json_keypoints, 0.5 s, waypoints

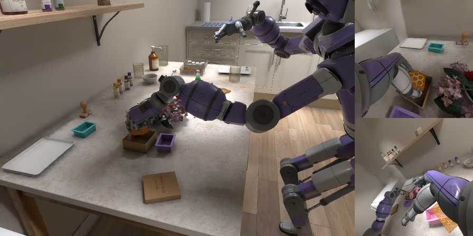R 476 -108 344, -6 94 -34, 100 4 -4, 96, tips 15 -12 123, 21 106 124, 4 106 125, -13 107 122. L 739 320 75, 26 -28 -93, -74 -68 0, 35, tips 14 -12 124, 15 -81 125, 6 -45 63, -10 -43 55. Camera 359 1018 526, 28 -84 -47, -95 -30 -2
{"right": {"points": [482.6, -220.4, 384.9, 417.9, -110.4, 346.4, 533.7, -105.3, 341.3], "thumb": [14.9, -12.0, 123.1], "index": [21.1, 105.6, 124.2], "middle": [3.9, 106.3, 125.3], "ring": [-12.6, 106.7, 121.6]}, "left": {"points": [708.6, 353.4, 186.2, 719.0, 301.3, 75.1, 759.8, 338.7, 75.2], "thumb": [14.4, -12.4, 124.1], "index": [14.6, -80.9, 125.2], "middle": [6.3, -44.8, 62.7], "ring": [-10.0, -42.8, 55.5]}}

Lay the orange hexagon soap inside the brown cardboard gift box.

{"right": {"points": [482.6, -220.2, 384.8, 417.9, -110.3, 346.3, 533.7, -105.1, 341.3]}, "left": {"points": [708.0, 353.0, 156.4, 723.9, 305.9, 45.3, 753.9, 333.5, 45.4], "thumb": [15.2, -28.2, 122.3], "index": [16.0, -66.0, 123.5], "middle": [6.3, -44.8, 62.6], "ring": [-10.0, -42.9, 55.4]}}
